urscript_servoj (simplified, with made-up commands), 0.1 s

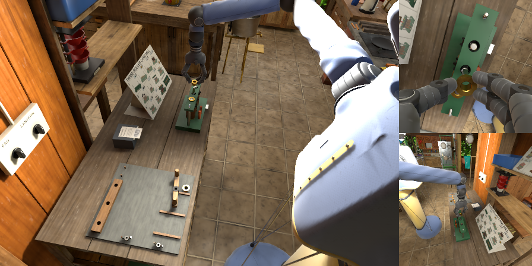R joints 111 63 -125 91 -75 11 -87, 737 -601 267, -3 3 -100, -92 -40 2, 24, tips 0 -25 176, 15 20 177, -15 23 178. Torso joints 901. Base. Camera 396 560 1116, 16 -67 -73, -95 -31 7
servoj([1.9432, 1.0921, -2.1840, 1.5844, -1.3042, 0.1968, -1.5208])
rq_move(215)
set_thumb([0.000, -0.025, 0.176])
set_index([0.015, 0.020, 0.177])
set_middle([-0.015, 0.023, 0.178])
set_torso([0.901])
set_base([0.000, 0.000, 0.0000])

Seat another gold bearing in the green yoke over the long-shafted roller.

servoj([1.9293, 1.0903, -2.1839, 1.5848, -1.2919, 0.1828, -1.5168])
rq_move(239)
set_thumb([0.000, -0.006, 0.168])
set_index([0.015, 0.008, 0.173])
set_middle([-0.015, 0.005, 0.172])
